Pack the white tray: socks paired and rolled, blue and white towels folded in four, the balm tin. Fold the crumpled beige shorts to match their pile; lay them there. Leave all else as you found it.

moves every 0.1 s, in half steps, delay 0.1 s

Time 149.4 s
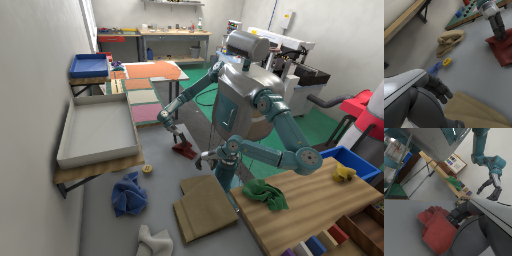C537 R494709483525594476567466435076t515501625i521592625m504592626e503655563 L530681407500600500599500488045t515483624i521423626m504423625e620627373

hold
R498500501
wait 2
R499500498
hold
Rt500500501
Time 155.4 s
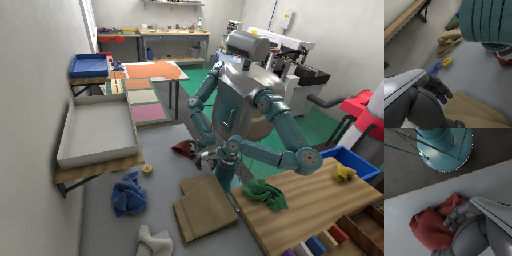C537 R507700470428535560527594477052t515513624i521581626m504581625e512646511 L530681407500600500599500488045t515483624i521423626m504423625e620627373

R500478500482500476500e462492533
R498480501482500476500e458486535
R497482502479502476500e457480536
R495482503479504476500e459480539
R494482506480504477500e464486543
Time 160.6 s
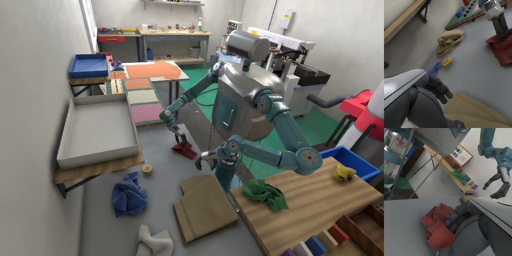C537 R496710484517597483568476431039t515520624i521574625m504575625e506658565 L530681407500600500599500488045t515483624i521423626m504423625e620627373

R505498497507500507500t500504500i500496500m500496500
R506498494507500507500i500496500m500496500
R506496494508500509500t500504500i500496500m500496500
R507496493512500511500t500504500i500496500m500496500
R507498493513500513500t500504500i500496500m500496500
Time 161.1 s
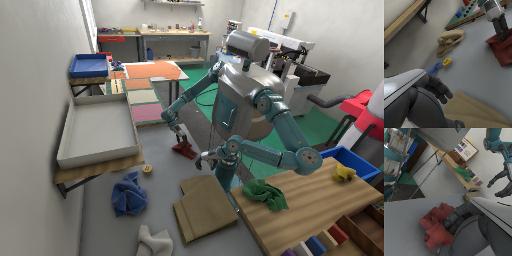C537 R497709483509599490570486430029t515525624i521569625m504569625e504657564 L530681407500600500599500488045t515483624i521423626m504423625e620627373

R507498493513500513500t500504500i500496500m500496500
R506498494513500513500t500504500i500496500m500496500
R506498494513500513500t500504500i500496500m500496501
R506498494513500513500t500504500i500495500m500496501
R504498495513500513500t500504500i500495500m500496500
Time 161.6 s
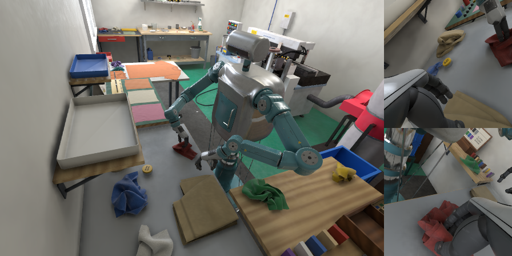C537 R498708481497600502570503429018t516530624i521563625m504563625e503656561 L530681407500600500599500488045t515483624i521423626m504423625e620627373

R505500497511500509500t500505500i500495500m500495500
R503500498507500507500t500505500i500495500m500495500
R502500499505500504500t500506500i500494500m500495500
Rt500507500i500494500m500494500
Rt500508499i499492499m500494499
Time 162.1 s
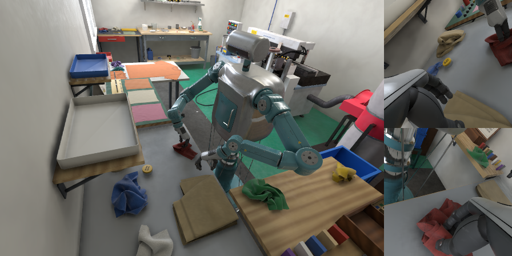C537 R499707481490599509570514430009t515533626i522558626m504558626e502655559 L530681407500600500599500488045t515483624i521423626m504423625e620627373

R498502501t500504498i499491498m500493499
Rt500504498i500495499m500493499
Rt501516496i499492497m500496498
Rt502530491i498485494m501494496
Rt504540483i498478489m501490493
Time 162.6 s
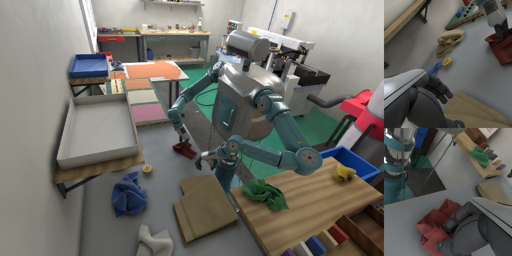C537 R499707481490599509570513429007t515532626i521553626m504554626e502655559 L530681407500600500599500488045t515483624i521423626m504423625e620627373

Rt505540481i498477488
hold
hold
Rt505539482
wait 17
R503490498508498509500
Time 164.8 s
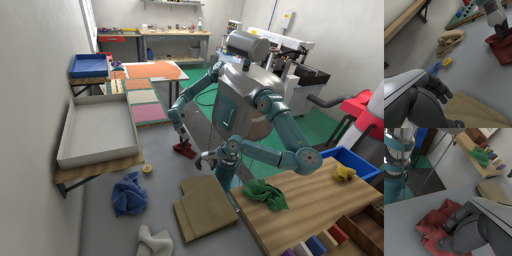C537 R498707481490599509570513429005t515534626i522553626m504556626e502655559 L530681407500600500599500488045t515483624i521423626m504423625e620627373

R506480494517498518500
R506478491520498520500i497478489
R506478491520498520500
R507480493519498518500m501487494
R509484492519498518500
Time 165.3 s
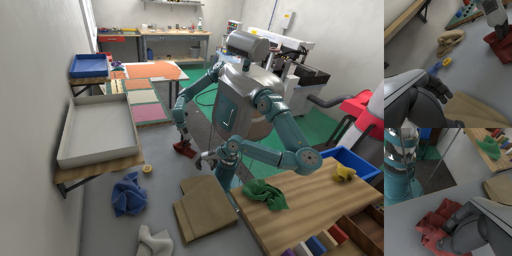C537 R499703480475594524567534434005t514534626i521553626m503555626e499652551 L530681407500600500599500488045t515483624i521423626m504423625e620627373

R511486491518498517500
R512486490517498518500
R514490488517498518500
R513492487518498519500
R513496487518498519500i498477489
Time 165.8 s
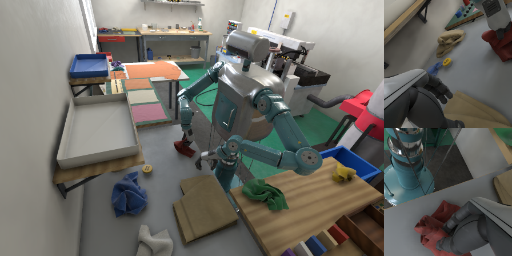C537 R502699478460584537561555442005t514534626i521553626m503555625e498649540 L530681407500600500599500488045t515483624i521423626m504423625e620627373

R514498486517496518500
R517498486517496518500t505540481e506486451
R519500485518498519500t505541481e504478447
R516500485518498519500e505476446
R518502483517496518500e512484446
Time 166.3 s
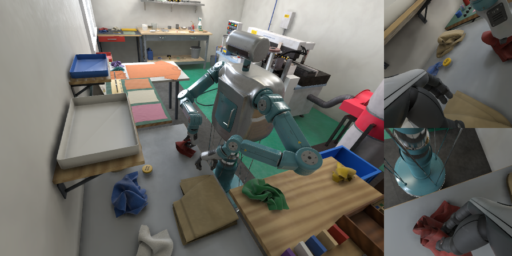C537 R505698474445568549550573454005t514533626i522552626m503554625e500645526 L530681407500600500599500488045t515483624i521423626m504423625e620627373

R521508481517496518500e524492446
R521514481517498518500
R521518481517498518500
R519520482517498518500e546510453
R518520483512498514500m502488494e542512465
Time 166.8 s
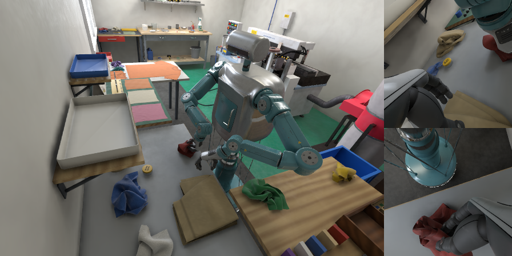C537 R510700470434550557538587468005t514533626i522551626m503554625e509645513 L530681407500600500599500488045t515483624i521423626m504423625e620627373

R515518490507498510500
R510518493504498507500
R506520494503500505500
R504512495
R502504499
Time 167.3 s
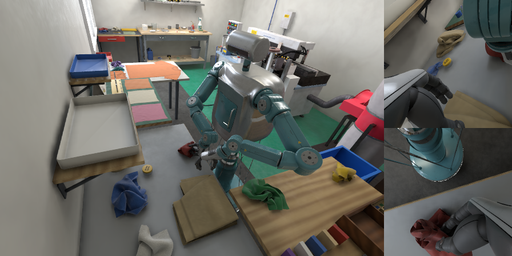C537 R513705468430541559531591473005t514533626i522551625m505554625e515647508 L530681407500600500599500488045t515483624i521423626m504423625e620627373

hold
hold
hold
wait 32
R503504498498500497500
R507508496494500492500
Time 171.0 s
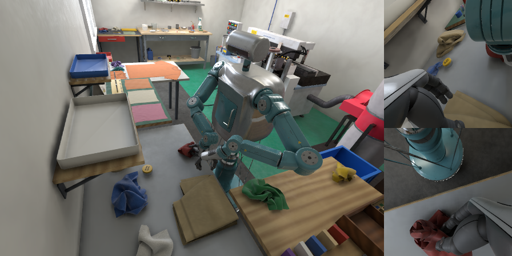C537 R513705468430541559531591473005t514533626i522551625m505554625e515647508 L530681407500600500599500488045t515483624i521423626m504423625e620627373

R507510493492500488500
R506510494491500489500
hold
hold
hold
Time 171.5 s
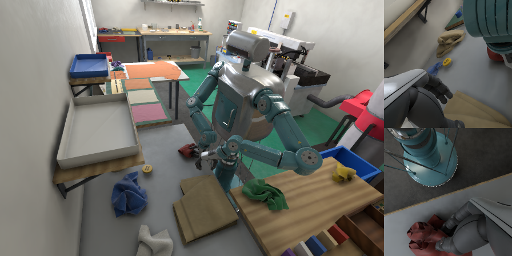C537 R515707466434550556538587467005t514533626i522551626m505554625e514648510 L530681407500600500599500488045t515483624i521423626m504423625e620627373

hold
R502500499499498498500
R503500498497500495500t504535485i498484492m500491495
R503500498497500495500t502518493i499498497m500500498
R503498498498500497500t502500498i501511500m500509500
R503498498497500495500t502495498i503513500m500510500
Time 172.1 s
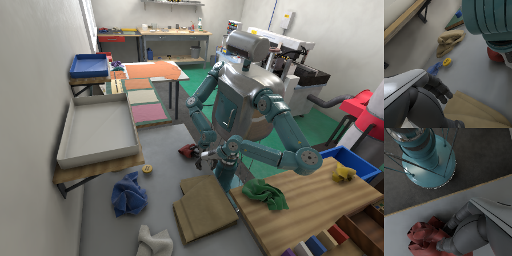C537 R515707466435553555540585466008t514534625i520557625m504558625e513648511 L530681407500600500599500488045t515483624i521423626m504423625e620627373

R503498498495500496500t502493499i501511500m500509500
R503498498495500496500t501493500m500505500
R504498495496500493500t500498500i500501500m500501500
R507496493494500492500
R512496490492500491500t500502500i499500500m500501500
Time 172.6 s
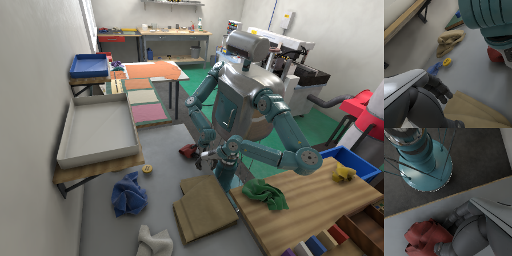C537 R517707464438559552545581462024t515527624i521566625m504566625e512648512 L530681407500600500599500488045t515483624i521423626m504423625e620627373

R516496487491500489500t500506499i500498499m500499499
R517494486491500489500t500510498i500495499m500498499
R516492485491500489500t501510498i500494499m500497500
R513490487490500488500t500497501i500502501m500501501
R509478492485500481500t499492502i500503501m500501501e476492518
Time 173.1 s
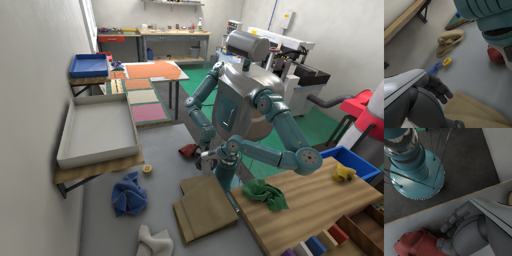C537 R521706461445569547553572455012t516536623i521562625m504564625e512649514 L530681407500600500599500488045t515483624i521423626m504423625e620627373

R507464496479500476500e458482530
R503452498477500472500i500501500e452478539
R500448500476500471500t500499500e458486545
R493454504477502472500
R486462512478502474500
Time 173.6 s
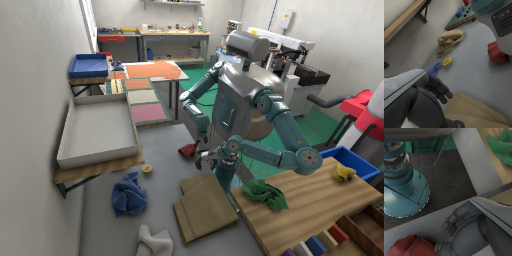C537 R522694460464589530567546443022t515528624i521565625m504566625e501646524 L530681407500600500599500488045t515483624i521423626m504423625e620627373

R476470518478502474500
R471474524478502474500
R467480527478502474500
R467486527478500474500
R466492528480502477500
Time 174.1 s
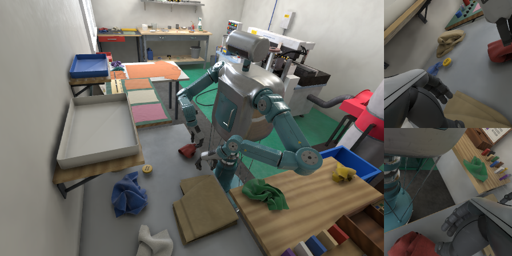C537 R516688465488599510574516435022t515528624i521565625m504566625e497648543 L530681407500600500599500488045t515483624i521423626m504423625e620627373

R466500528481502479500
R466506528481502479500
R467508527482502481500
R479506519490502488500
R493504507
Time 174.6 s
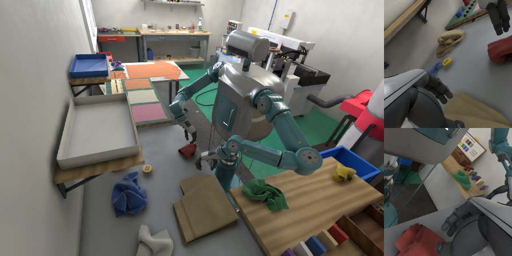C537 R508689471505600495574493433022t515528624i521565625m504566625e498651556 L530681407500600500599500488045t515483624i521423626m504423625e620627373

hold
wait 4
R502500499
hold
hold
hold
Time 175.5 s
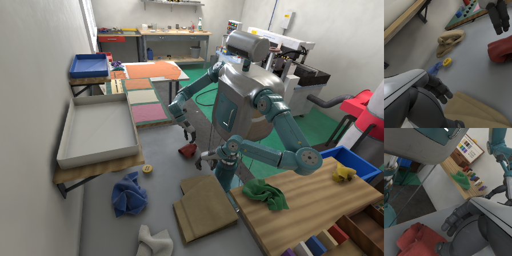C537 R508689471505600495574493433022t515528624i521565625m504566625e498651556 L530681407500600500599500488045t515483624i521423626m504423625e620627373

R500502500t500494500i500506500m500505500
R500504500t500489500i500511500m500511500
R500504500t500484500i500516500m500516500
R500504500501498502500t500483500i500517500m500517500
R499506498t500482500i500517500m500517500
R499506498t500482500i500517500m500517500
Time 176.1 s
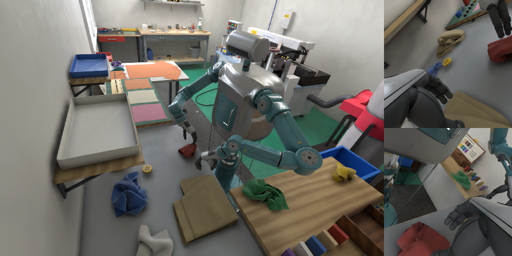C537 R508691471504600496574494434065t515507625i521587626m504587626e498651556 L530681407500600500599500488045t515483624i521423626m504423625e620627373

R500506500t501484500i500514500m500518500
R500506500503500501500t501486498i500510499m500514499
R500506500i500507498
R499506498m500503500
R500506500
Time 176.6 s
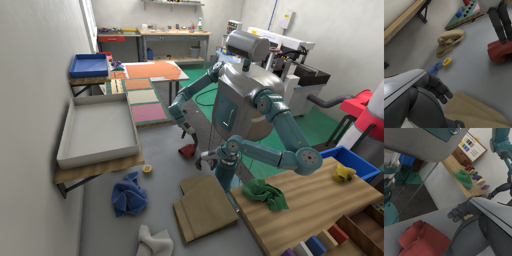C537 R508692471504600497574495433096t516488623i521605624m504606625e498651555 L530681407500600500599500488045t515483624i521423626m504423625e620627373

R500506500501498502500i500501500
R500506500
R499506498
R500506500
R500508500501500502500
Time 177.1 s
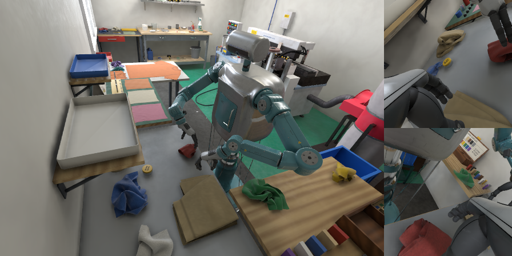C537 R508694471503600497575496434096t516487623i521606624m504607625e498652555 L530681407500600500599500488045t515483624i521423626m504423625e620627373

R500508500
R499506498
R500506500
R500506500
R500506500501500502500
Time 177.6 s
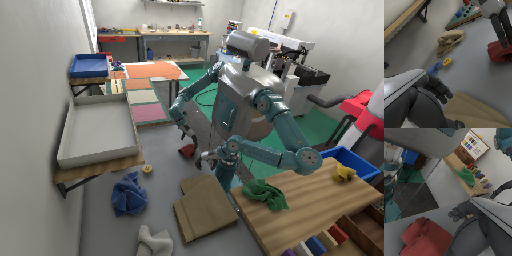C537 R508696471503600498575497434096t516487623i521606624m504607625e499652554 L530681407500600500599500488045t515483624i521423626m504423625e620627373

R500506500
R500506500
R500508500
R499510498
R500512500501500502500
